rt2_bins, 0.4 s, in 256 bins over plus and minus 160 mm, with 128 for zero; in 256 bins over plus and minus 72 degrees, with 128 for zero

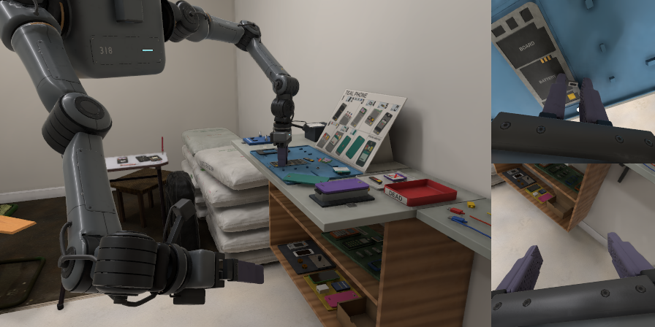R 592 -242 59, 14 84 -52, 92 8 37, 94. L 273 509 22, 0 0 -100, 26 -96 0, 23. Base. Camera 918 -653 412, -55 78 -28, 82 57 -3

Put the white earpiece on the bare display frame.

0 128 128 128 128 128 128 0 128 128 126 128 128 128 229 128 128 128
